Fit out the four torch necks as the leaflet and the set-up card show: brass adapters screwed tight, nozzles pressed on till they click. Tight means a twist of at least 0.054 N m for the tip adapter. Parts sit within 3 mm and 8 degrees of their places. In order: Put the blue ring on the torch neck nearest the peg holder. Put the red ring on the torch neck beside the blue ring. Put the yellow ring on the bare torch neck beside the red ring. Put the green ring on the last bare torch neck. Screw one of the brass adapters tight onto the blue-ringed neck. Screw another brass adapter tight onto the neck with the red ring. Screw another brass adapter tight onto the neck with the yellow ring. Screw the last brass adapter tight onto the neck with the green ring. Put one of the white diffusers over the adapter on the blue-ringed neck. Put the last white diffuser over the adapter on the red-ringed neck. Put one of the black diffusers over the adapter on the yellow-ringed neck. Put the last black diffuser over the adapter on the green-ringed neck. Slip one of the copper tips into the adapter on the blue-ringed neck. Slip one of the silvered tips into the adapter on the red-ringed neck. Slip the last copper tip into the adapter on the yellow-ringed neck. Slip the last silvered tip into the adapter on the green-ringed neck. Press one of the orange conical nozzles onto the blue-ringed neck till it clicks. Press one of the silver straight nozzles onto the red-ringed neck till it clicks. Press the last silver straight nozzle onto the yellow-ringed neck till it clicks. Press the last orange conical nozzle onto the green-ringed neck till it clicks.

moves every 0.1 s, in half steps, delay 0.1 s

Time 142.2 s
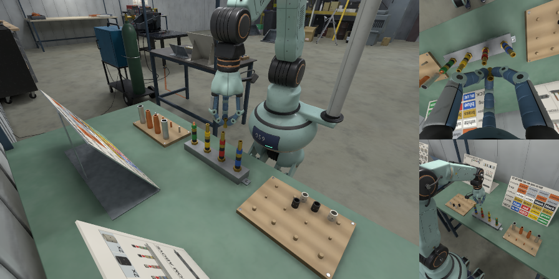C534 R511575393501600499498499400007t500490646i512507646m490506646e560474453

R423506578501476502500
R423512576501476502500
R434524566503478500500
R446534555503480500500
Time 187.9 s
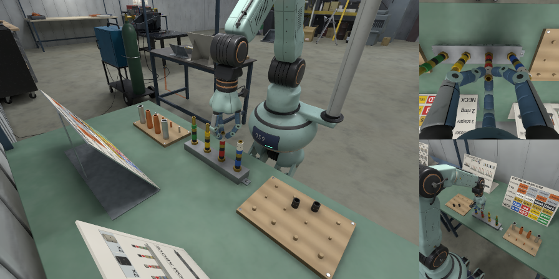C534 R512589393500600500527500404014t500484646i512507646m486507646e557476448

Rm497502500
hold
Rt500498500i503502500
Rm499501500
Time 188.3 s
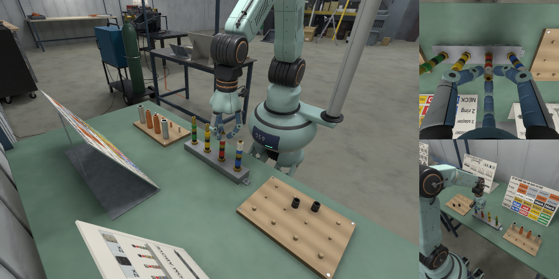C534 R512589393500600500527500404023t500480646i516509646m482509646e557476448

hold
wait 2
R500476500
R503454498
R515446487i501500500
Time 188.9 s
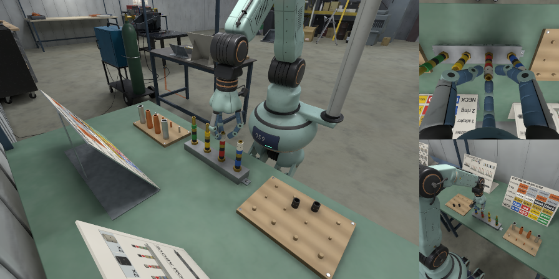C534 R512587393500600500527500404025t500479646i518510646m482510646e557476449

R533454470
R557474448499498498500
R572494432
R582508425502498499500
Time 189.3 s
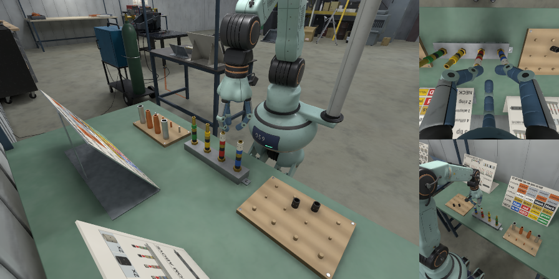C534 R519578387500600500528500404026t500479646i519510646m482510646e561474451

R582518425500496500500
R580526427499496498500
R582532428
R578538431499498498500
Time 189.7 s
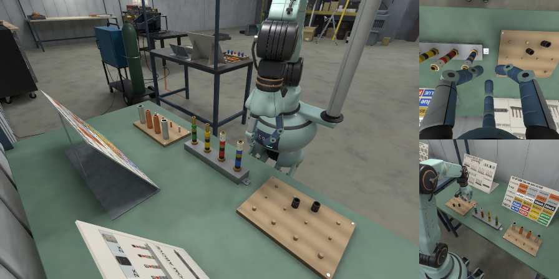C534 R537581371499600501530501405026t500479646i519510646m482510646e562477442

R575544433499496498500
R570556436
R565566440499498498500
R551572454497498500500
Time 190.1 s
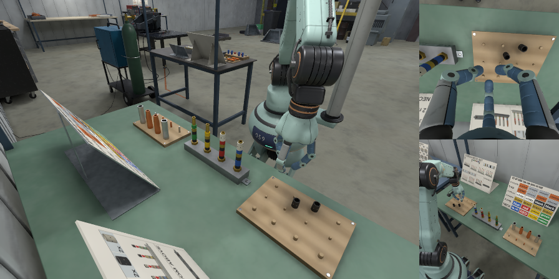C534 R554591356500600501532501405026t500479646i519510646m482510646e565483429

R534574469497496500500
R517558486
R505538497
R500518500
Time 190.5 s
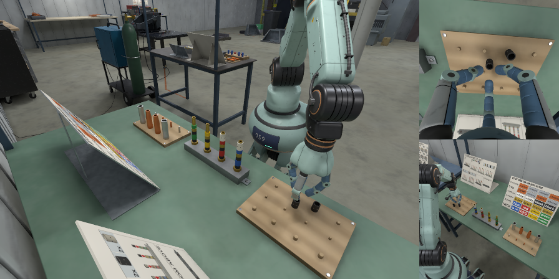C534 R562605348499600501534501406026t500479646i519510646m482510646e566491418

R498506501
hold
hold
hold
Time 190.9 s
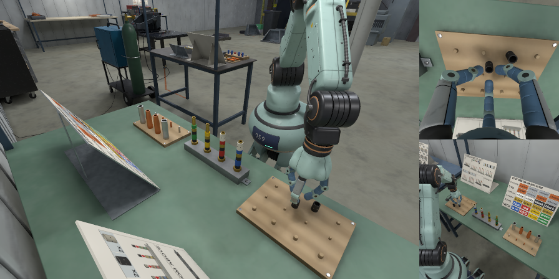C534 R562607348500600500534500406026t500479646i519510646m482510646e566491417

R498512501
R498522501
R498526501
R500524500t500504500i496498500m504498500
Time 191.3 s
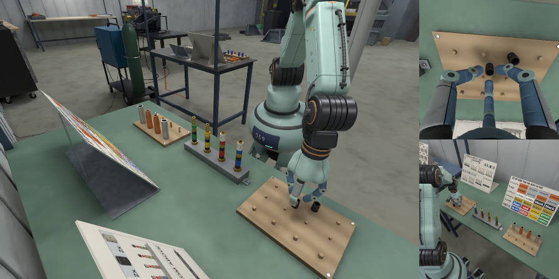C534 R562611349500600500534500406026t500479646i519510646m482510646e566492416

R499516498499500498500
hold
R500502500t500504500i496498500m504498500
Ri496498500m504498500
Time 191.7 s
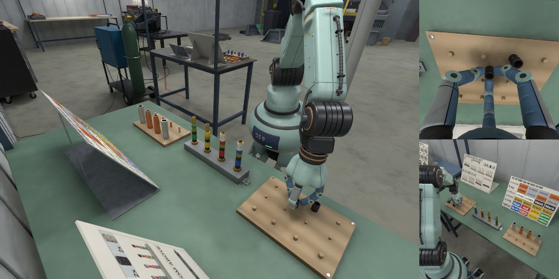C534 R561613349500600500534500406018t500483646i515509646m485508646e565494414

Rt500504500i496498500
Rt500501500i497499499m503499499
R500498500t500505497i492496495m508496495
R500480500t500509495i488493492m513493492
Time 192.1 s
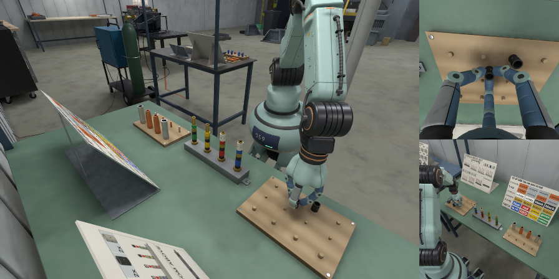C534 R561613349500600500534500406015t500485647i514508647m487508647e565494414

R498456501t500510495i487492492m513492492
R490434510500502500500i488493493m512493493
R478420520
R461418535
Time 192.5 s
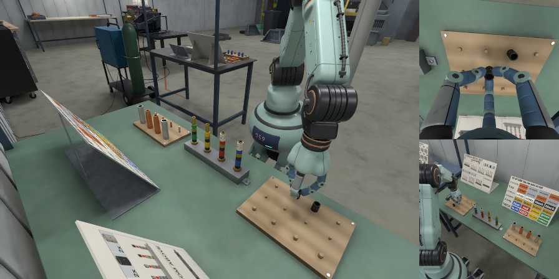C534 R560602350500600500533499406013t500485646i513507646m488507646e566490419

R450428547501502502500
R440438554
R435444557502502499500
R431452563502502499500
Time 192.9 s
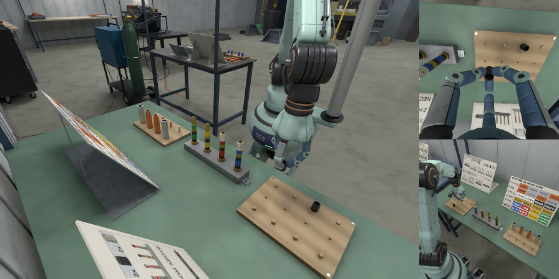C534 R548587360500600499532499405013t500486646i513507646m488507646e564481432

R428458565501502502500
R428462565501502502500
R428466565503502500500
R426472569503504500500
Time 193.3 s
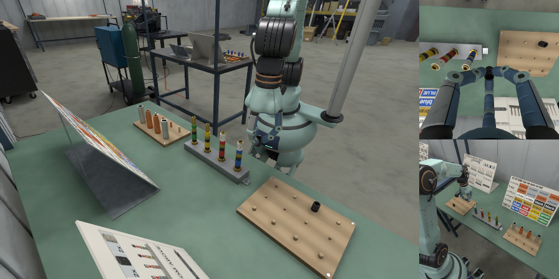C534 R533578375501600499530499405013t500486646i513507646m488507646e562476445

R423474568i488494494m511492494
R425480567501502502500
R426486569
R424492570501502502500
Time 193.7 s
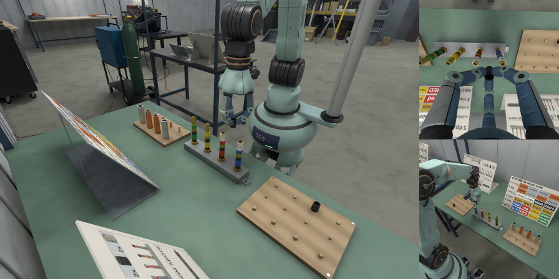C534 R517573390501600499528499404013t500485646i513507646m488507646e562473453

R423498568
R434516559503502500500
R449530543
R472532522
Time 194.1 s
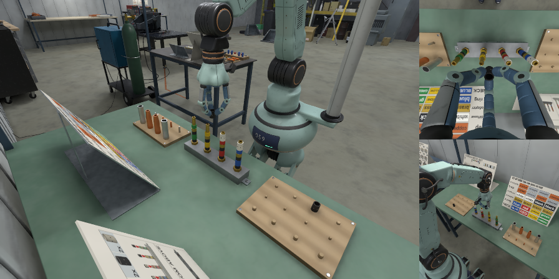C534 R502574404501600500527499404013t500485646i513507646m488507646e560473456

R493526507
R501516502
R500508500500502503500
hold
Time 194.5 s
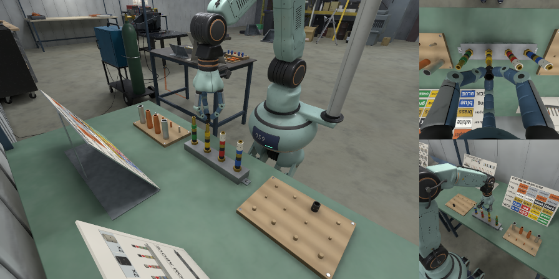C534 R500579406501600500527500404013t500485646i513507646m488507646e557474454

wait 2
R500502500
R499506498
R499508498
R500510500
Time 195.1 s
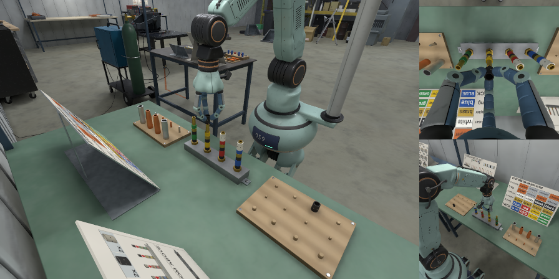C534 R499580405500600500526500404013t500485646i513507646m488507646e557474454

R500512500
R500510500
R500510500
R500512500
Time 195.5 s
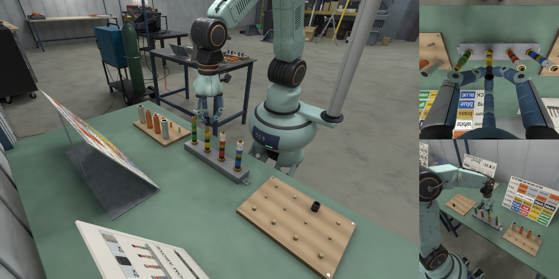C534 R499582405500600500526500404013t500485646i513507646m488507646e556475454

R500512500
R500510500
R500510500
R500510500
